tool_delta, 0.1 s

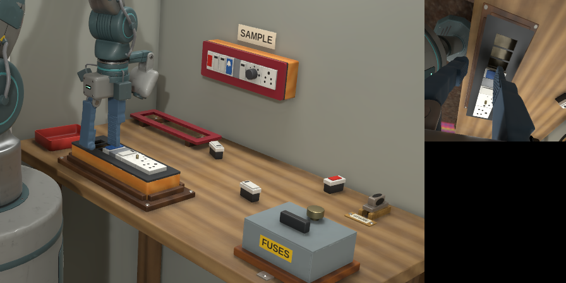R -180 505 1418, 1 100 -1, 72 0 70, 52. Camera 581, 2 33 94, 100 -7 0

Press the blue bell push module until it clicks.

R497502480501500499500
